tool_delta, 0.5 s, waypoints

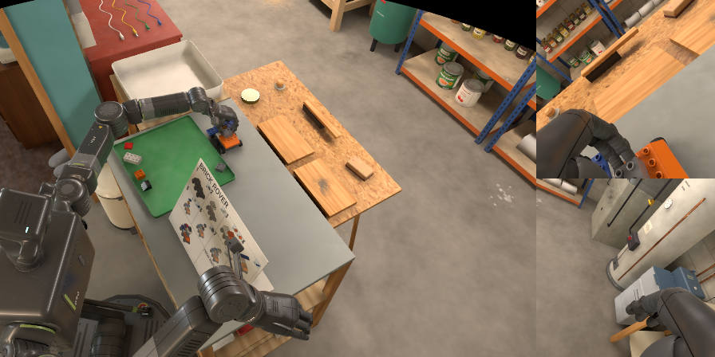R 66 853 253, 0 100 0, 100 0 3, 96, tips 15 -12 123, 21 106 124, 4 106 125, -13 107 122, -28 104 102. L -93 1221 1108, 0 100 -3, -88 -1 -48, 25, tips 13 -26 124, 21 -66 125, 3 -66 125, -10 -43 56, -22 -41 51. Base. Camera 1298, 5 81 58, 100 -6 0

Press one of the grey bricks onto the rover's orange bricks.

R500500500 L499501494500500500485t504458480i499522491m501521491r500500500l500500500 B500500500
